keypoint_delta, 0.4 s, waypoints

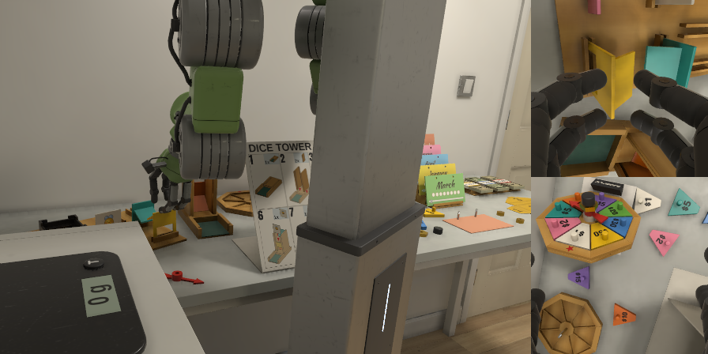R 294 146 1321, 13 94 31, 65 16 -74, 126, tips 18 -74 147, 18 74 147, -18 74 147, -18 -74 147. L -223 355 1017, -30 91 30, -64 -42 64, 20, tips 19 18 147, 18 -18 147, -18 -18 147, -18 18 146. Base. Camera 460, 2 26 96, 100 -6 0

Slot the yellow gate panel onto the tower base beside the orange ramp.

R500500500i500500500m500500500 L501522500501501497495498503t500500500i500500500m500500500r500501500
